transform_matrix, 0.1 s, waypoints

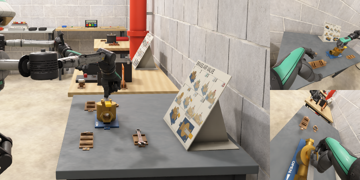R 562 -92 104, 0 -1 -100, 38 92 -1, 1, tips 17 36 105, 18 59 107, 6 44 73, -10 40 65, -21 39 58. L 479 309 173, -20 -78 -59, -97 25 1, 67, tips 15 -6 124, 23 -87 125, 6 -88 125, -10 -41 66, -21 -39 59. Base. Camera 198 -1937 534, 25 95 -20, 97 -25 0
right matrix: -0.925 0.381 -0.003 0.562 0.381 0.925 -0.009 -0.092 -0.001 -0.009 -1.000 0.104; gripper: 0.001; thumb: 0.017 0.036 0.105; index: 0.018 0.059 0.107; middle: 0.006 0.044 0.073; ring: -0.010 0.040 0.065; little: -0.021 0.039 0.058
left matrix: -0.142 -0.969 -0.203 0.479 -0.577 0.248 -0.778 0.309 0.804 0.007 -0.594 0.173; gripper: 0.067; thumb: 0.015 -0.006 0.124; index: 0.023 -0.087 0.125; middle: 0.006 -0.088 0.125; ring: -0.010 -0.041 0.066; little: -0.021 -0.039 0.059
base: 0.000 0.000 0.000

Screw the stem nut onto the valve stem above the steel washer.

right matrix: -0.446 0.895 -0.003 0.560 0.895 0.446 -0.007 -0.094 -0.005 -0.005 -1.000 0.104; gripper: 0.000; thumb: 0.018 0.042 0.102; index: 0.019 0.053 0.104; middle: 0.007 0.044 0.069; ring: -0.010 0.040 0.060; little: -0.020 0.040 0.055
left matrix: -0.142 -0.969 -0.204 0.478 -0.580 0.248 -0.776 0.309 0.802 0.008 -0.597 0.172; thumb: 0.015 -0.006 0.125; index: 0.023 -0.088 0.125; ring: -0.010 -0.041 0.065
base: 0.000 0.000 0.001
